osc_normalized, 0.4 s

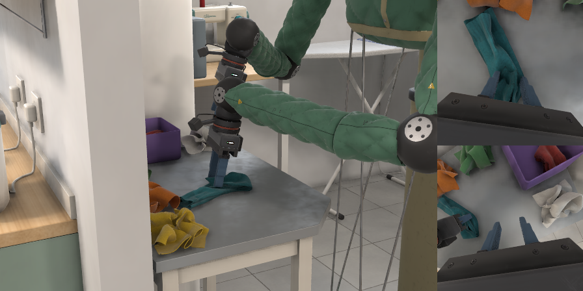R 489 -232 156, 33 -8 -94, -25 -97 0, 40. L 578 -57 30, 21 -3 -98, -16 -99 -1, 44. Base. Camera 1179 1256 560, -40 -87 -30, -90 43 -2

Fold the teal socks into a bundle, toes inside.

[0.000, 0.000, 0.000, 0.000, 0.000, 0.000, 0.28, 0.001, 0.003, 0.000, -0.012, 0.006, 0.000, 0.39, 0.000, 0.000, 0.000]
